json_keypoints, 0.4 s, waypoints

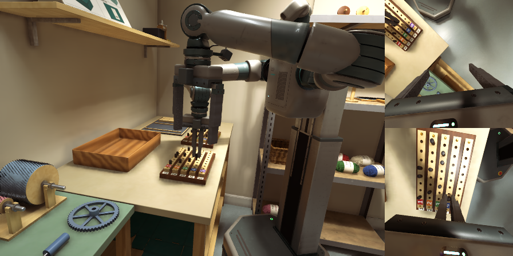R 523 127 869, 0 0 -100, -92 38 0, 11. L 603 460 1065, 0 -1 -100, -50 87 0, 128. Base. Camera 708 1022 1229, -17 -95 -26, -99 16 5
{"right": {"points": [522.9, 126.5, 989.4, 537.2, 120.9, 869.4, 508.7, 132.7, 869.5]}, "left": {"points": [603.4, 460.3, 1185.2, 566.1, 523.6, 1064.9, 640.4, 395.6, 1065.5]}, "base": [0.0, 0.0, 0.000]}

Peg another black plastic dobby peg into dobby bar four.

{"right": {"points": [522.9, 127.3, 980.4, 535.6, 121.5, 860.4, 509.7, 132.0, 860.4]}, "left": {"points": [602.5, 459.8, 1185.1, 566.9, 524.0, 1064.8, 639.7, 395.1, 1065.5]}, "base": [0.0, 0.4, 0.000]}
